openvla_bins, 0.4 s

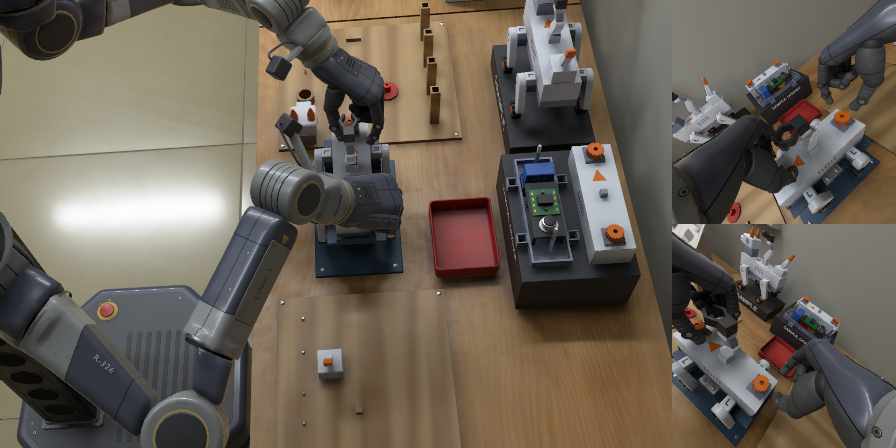R 47 -16 1213, 0 32 95, 96 -28 10, 15, tips 12 26 124, 15 69 126, 6 43 74, -10 40 66, -21 39 59. L 30 -136 1286, 1 69 72, -97 -16 17, 14, tips 17 -27 124, 15 -70 126, 6 -43 74, -10 -40 66, -21 -39 60. Base. Camera 1181, -7 -52 -85

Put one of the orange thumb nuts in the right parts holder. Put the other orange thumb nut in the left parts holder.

116 113 137 128 128 128 44 130 126 128 128 128 128 128 128 128 128 128 128 128 128 128 125 111 139 128 128 128 45 127 131 128 128 128 128 128 128 128 128 128 128 128 128 128 128 128 128
